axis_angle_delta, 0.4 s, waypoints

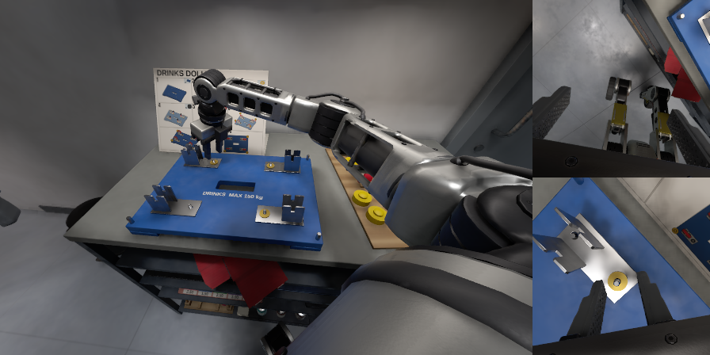R 602 -174 940, 24 8 -97, 34 -94 1, 36. L 359 179 1108, 0 0 -100, 0 -100 0, 110. Base. Head -34 42. Camera 109 -47 1260, 62 -42 -67, -56 -83 0

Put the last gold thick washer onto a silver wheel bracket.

right position: -5.7 -13.2 3.4; rotation: 0.03 0.07 -1.00 6.9
left position: 0.0 0.0 0.0
base: 0.0 0.0 0.0
